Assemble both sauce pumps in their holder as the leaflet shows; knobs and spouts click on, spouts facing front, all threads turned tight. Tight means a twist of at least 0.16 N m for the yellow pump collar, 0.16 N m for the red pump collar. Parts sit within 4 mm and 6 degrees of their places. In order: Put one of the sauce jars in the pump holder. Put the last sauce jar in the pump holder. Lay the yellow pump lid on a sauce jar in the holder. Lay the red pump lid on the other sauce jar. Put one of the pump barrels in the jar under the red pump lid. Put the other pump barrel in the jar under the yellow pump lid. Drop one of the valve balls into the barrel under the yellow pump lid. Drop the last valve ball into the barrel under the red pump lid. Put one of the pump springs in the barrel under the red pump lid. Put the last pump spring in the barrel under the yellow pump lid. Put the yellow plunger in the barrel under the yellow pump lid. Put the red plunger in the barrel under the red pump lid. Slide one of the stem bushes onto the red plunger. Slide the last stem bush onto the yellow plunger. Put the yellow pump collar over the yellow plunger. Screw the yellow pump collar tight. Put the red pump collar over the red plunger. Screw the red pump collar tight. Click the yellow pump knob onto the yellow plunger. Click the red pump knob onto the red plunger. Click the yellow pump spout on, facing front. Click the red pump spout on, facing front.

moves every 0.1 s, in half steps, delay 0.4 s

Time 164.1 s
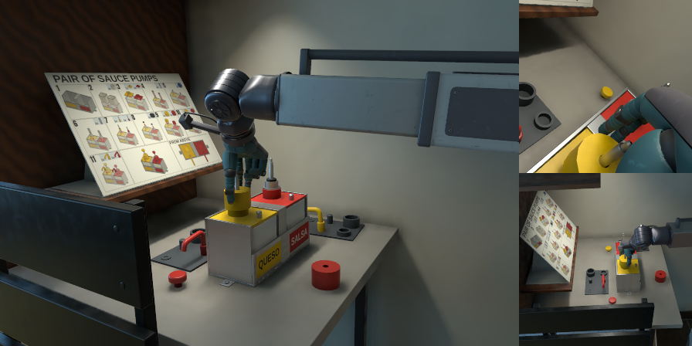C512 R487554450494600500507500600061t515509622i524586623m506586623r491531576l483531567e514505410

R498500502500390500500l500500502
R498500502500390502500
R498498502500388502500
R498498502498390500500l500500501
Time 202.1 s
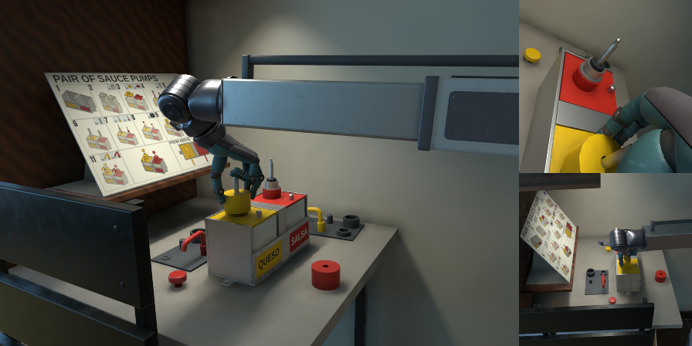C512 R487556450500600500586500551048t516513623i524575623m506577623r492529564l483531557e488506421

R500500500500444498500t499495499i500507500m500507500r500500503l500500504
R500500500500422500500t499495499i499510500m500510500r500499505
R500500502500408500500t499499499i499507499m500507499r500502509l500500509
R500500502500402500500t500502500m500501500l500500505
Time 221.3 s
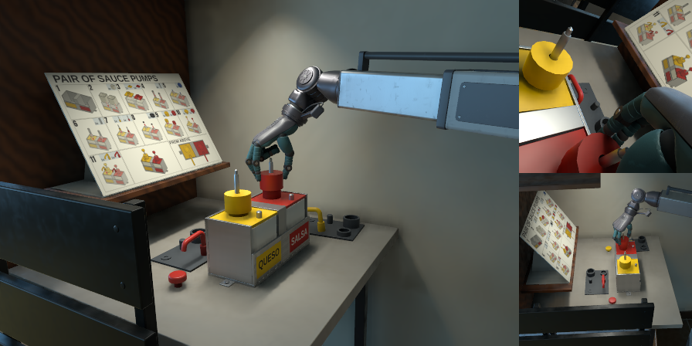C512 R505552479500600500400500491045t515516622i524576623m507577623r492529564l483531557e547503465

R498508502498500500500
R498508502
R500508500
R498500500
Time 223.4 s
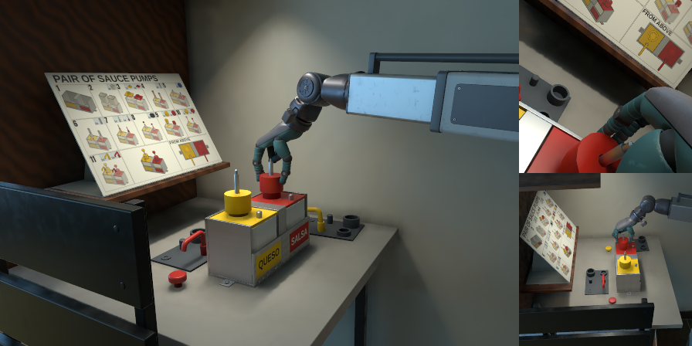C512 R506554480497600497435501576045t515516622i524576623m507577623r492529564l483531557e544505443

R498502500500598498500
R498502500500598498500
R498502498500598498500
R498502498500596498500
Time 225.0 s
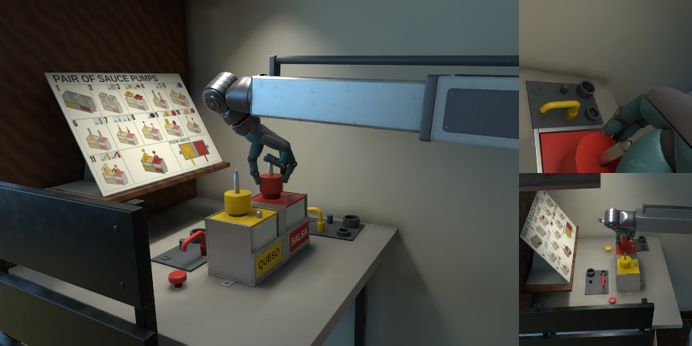C512 R506554479499600503596500527046t517515622i523576623m507577623r492529564l483531557e500505451

R498500502500484500500i500501500m500501500r500500499
R498502502500466500500t500497500i500503500m501503500
R500500502500442498500t499494500i500507500m501507500r500500503l500500503
R500500500498418498500i500507500m500507500l500500505
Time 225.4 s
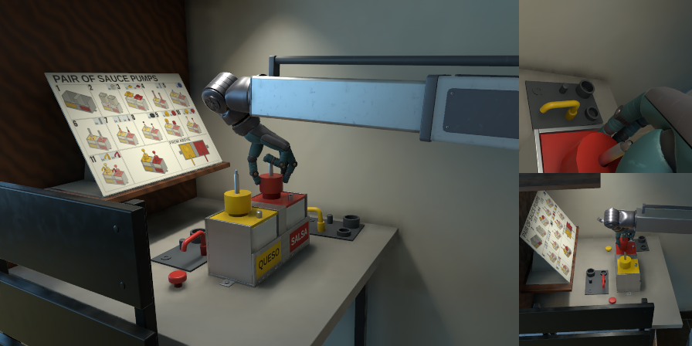C512 R506554479499600503596500527049t516514622i523578623m506578623r492528565l483531557e500505451

R498498502498400498500t499498500m500504500r499502509l499501510
R498498502500394498500l499501506
R500498502500392500500t499501500r499501504
R500498502500390500500r500501503l500501502
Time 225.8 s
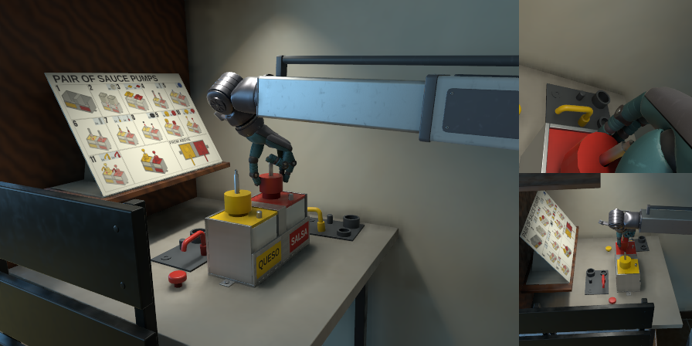C512 R506554479499600502582500558059t516509622i523583623m507583623r493528566l483531558e508505443

R498498502502390500500t500501500r500501504l500501505
R498498500502390500500
R498498500500392500500
R498498502500392502500
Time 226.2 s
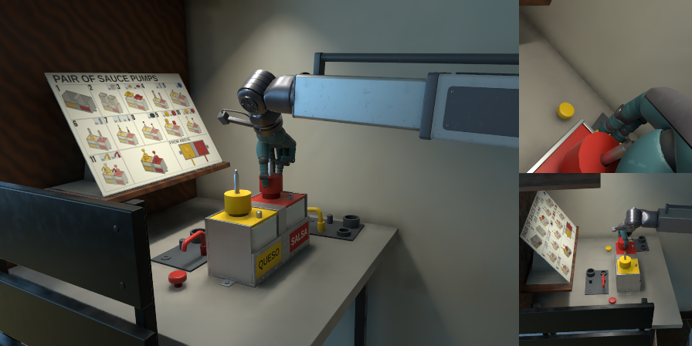C512 R505554479499600499526501597062t515508622i523586623m507586623r492530574l482532565e522505437

R498500502500392502500
R500500502500390502500
R498498502498392502500
R498498500498402500500
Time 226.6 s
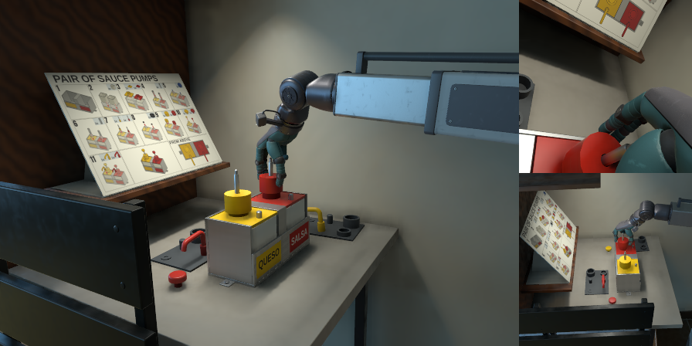C512 R505554479501600499446501584062t515509622i523586623m507586623r492531578l482532570e541505441

R498498500498416500500
R500500500498436500500
R498500500498460500500
R498500500498480500500
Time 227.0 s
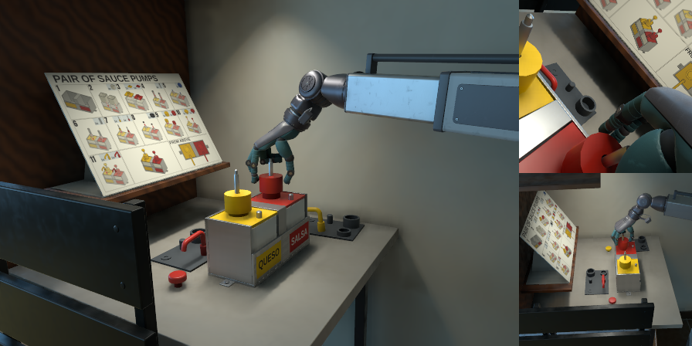C512 R505554479501600501400500509062t515509622i523586623m507586623r492531578l482532570e548505462

hold
hold
Rt500502500i500498500m499498500
R500500500498502500500t500505500i500495500m499495500
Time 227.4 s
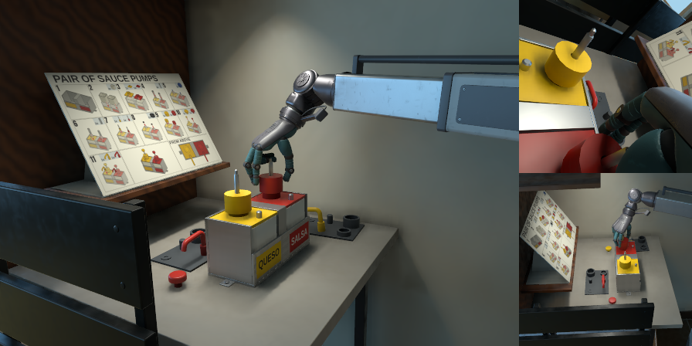C512 R505554479500600501405500468062t515509622i523586623m507586623r492531578l482532570e545505471

Rm500495500
R500500502500502500500i500496500m500495500
R498500502500504498500t500502500i500495500m500495500
R498500500500506498500m500495500
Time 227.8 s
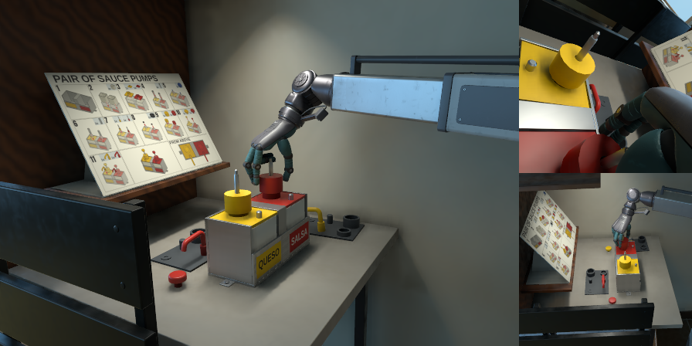C512 R505554479500600500406500467060t515510622i523585623m506585623r492531578l482532570e545505471

R498500500500512500500t500498500i500495500m500500499
R500500500500524502500i500495500m500501500
R500500500500544500500t500501500i501500500m500499500
R498500502500566500500t500510499i500497500m500494500r500500498l501500500
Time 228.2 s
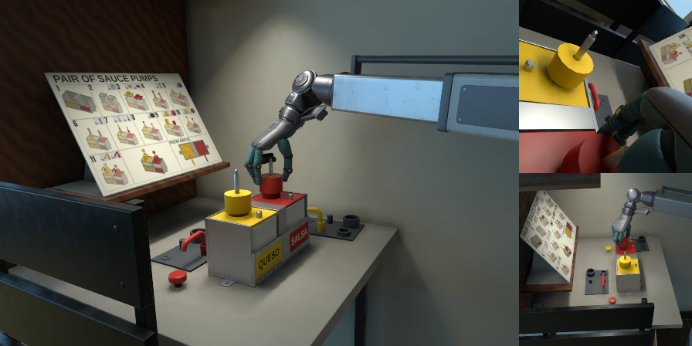C512 R505554479500600500405500470050t515513622i523578623m506579623r492531578l482532570e545505471

R498500502502584500500t501519497i499493499m500490498r500499496l501499497
R498500500502596500500t503524495i498489499m500489497l502499496
R498498500502602502500i498489498r500499496
R498498502502604502500t503523495i498487498m500489497r500499496l502500496
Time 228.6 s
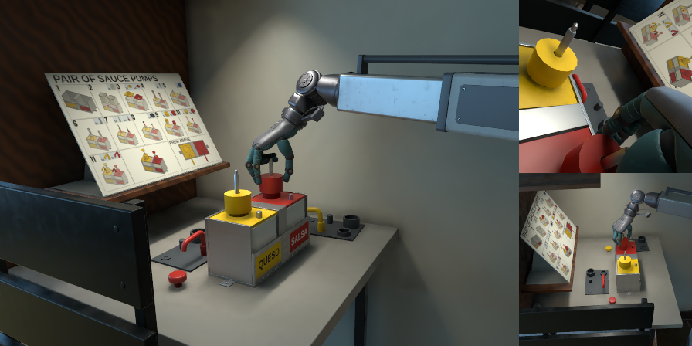C512 R505554479500600499400500502050t514512622i524577623m506578623r492531578l482532570e548505463

R496498502502604502500r500499496l501499496
R496498502502604500500r500499496l501499496
R498498502502604500500r500499496l501499496
R498498502502604500500r500499496
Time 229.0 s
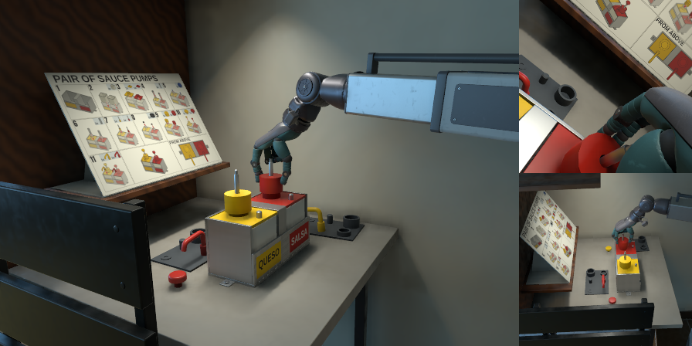C512 R505554480500600499429501570047t515514622i524576623m506576623r492530574l483531565e545505445

R498498502500604500500t504524495r500499496l500500497
R498498502500604500500r500499496
R498498502500604498500
R500498502500602498500r500500497l500501499
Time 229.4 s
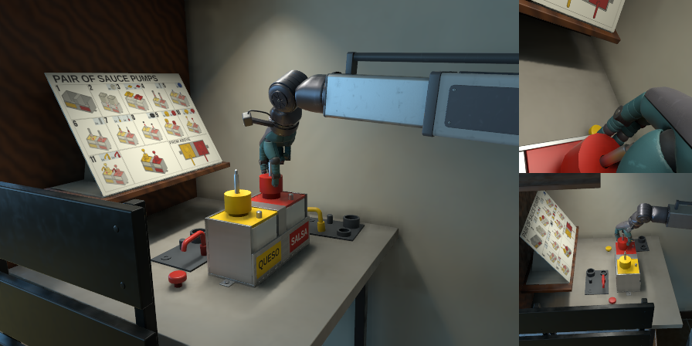C512 R505555480499600499489501599047t514514622i524576623m506576623r492529570l484530560e534505437

R500498502500592498500
R500498502500578498500
R500498502498556498500
R500498502498536498500r500501498
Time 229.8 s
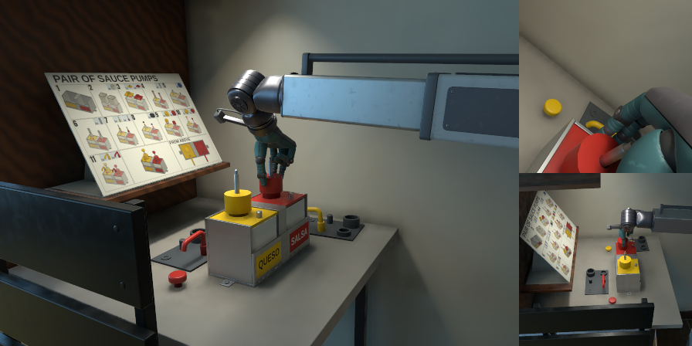C512 R506554480499600500569501572047t514514622i524576623m506576623r492528566l483530557e510505442

R500498502498518498500
hold
hold
R500500502500504500500t502512498i499494499m500495499
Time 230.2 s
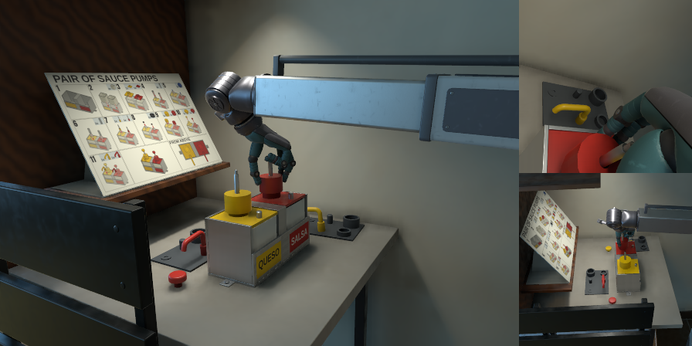C512 R506554480500600500593500536047t514514622i524576623m506576623r492528565l483531557e501505451

R500500502500506500500t499500500i500501500m500501500r500500501
R500498502500502500500t500499500r500500501
R500498502500496500500r500499500
R500500502500490500500t501499500i500501500m500501500r500500499
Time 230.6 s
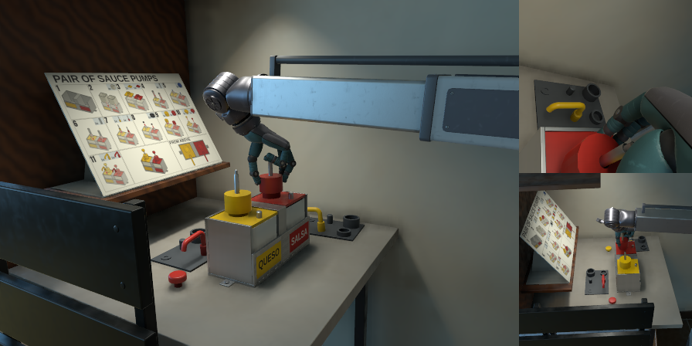C512 R506554480500600500594500533047t514514622i524576623m506576623r492529564l483531557e501505452

R500500502500484500500
R500500502500464500500t501496500i500505500m500505500r500501500
R500500500500442498500t501495499i500507500m500508500r499501506l499501504
R498500498500420498500t501496499l500500508
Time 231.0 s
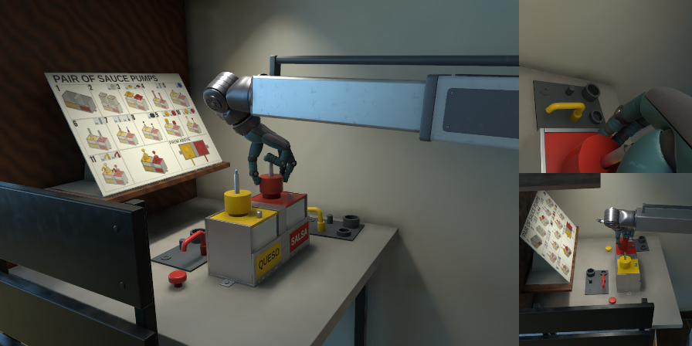C512 R506554480500600500594500534051t513512623i524577623m506578623r493528565l483531557e501505452

R498500498500404500500t501500500i500504500m500503500r499500504l500500510
R500500500500396500500t500502500r499502507l500500505
R500500500500394500500r500502506l500502504
R500500498500392502500r500501503l500502504
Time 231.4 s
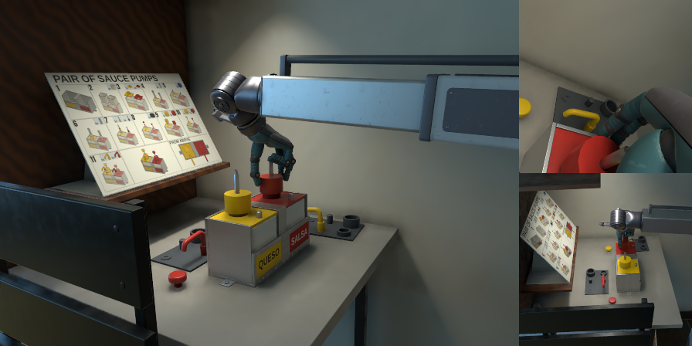C512 R506554480500600500572500570062t515507622i524584623m506585623r492529569l482531561e508505443

R500500498500394502500t500501500r500501503l500501505
R498498498500394502500l500500502
R498498500500394502500l500500501
R498500500500396502500l500500501
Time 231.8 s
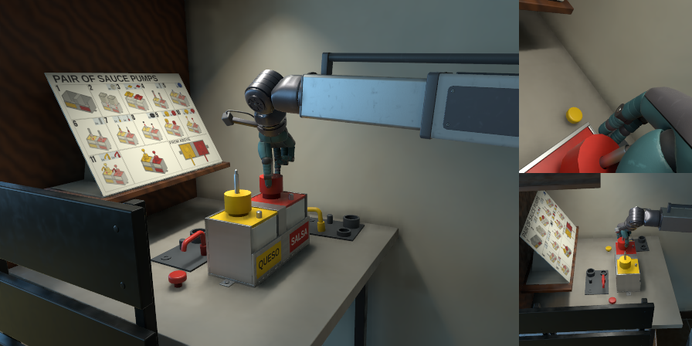C512 R506555480501600499500501600062t515509622i524586623m506586623r492531576l482532567e528505437

R498500500500394502500
R498500500500394502500
R498500502498396500500
R498498500498402500500
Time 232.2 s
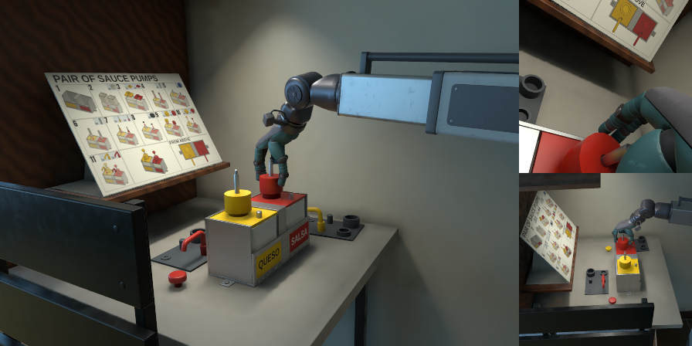C512 R505554479501600499436501577061t515509622i524586623m506586623r491532578l482532570e541505441

R498498500498414502500
R498500500496436500500
R498500500496458500500
R498500500498480500500
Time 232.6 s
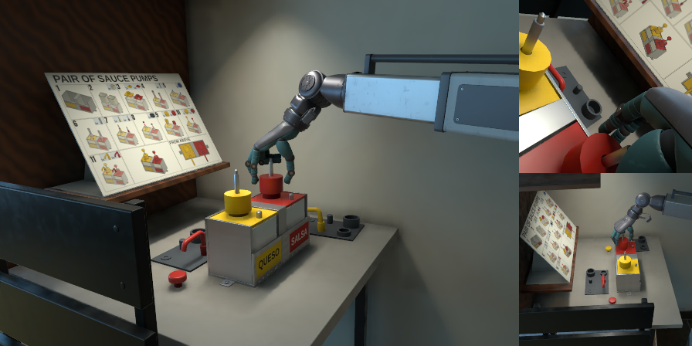C512 R505554479501600501400501501061t515510622i524586623m506586623r491532578l482532570e548505462

hold
hold
R500500500t500502500i500497500m500498500
R500500500500502500500t500505500i500494500m500495500
